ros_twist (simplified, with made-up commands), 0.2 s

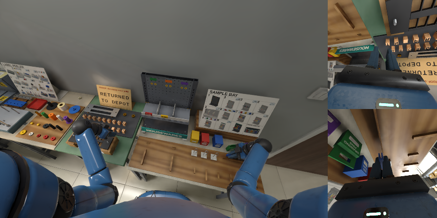R 420 -418 74, 4 37 -93, -99 10 0, 9. L 451 359 217, 35 -23 -91, 53 85 -1, 24. Base. Camera 105 5 925, 62 5 -78, 8 -100 0

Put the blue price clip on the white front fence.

right_twist: {linear: {x: 0.093, y: 0.163, z: 0.110}, angular: {x: 0.05, y: 0.09, z: 0.07}}
right_gripper: {position: 0.000}
left_twist: {linear: {x: 0.000, y: 0.000, z: 0.000}, angular: {x: 0.00, y: 0.00, z: 0.00}}
left_gripper: {position: 0.024}
cmd_vel: {linear: {x: 0.000, y: 0.000}, angular: {z: 0.00}}
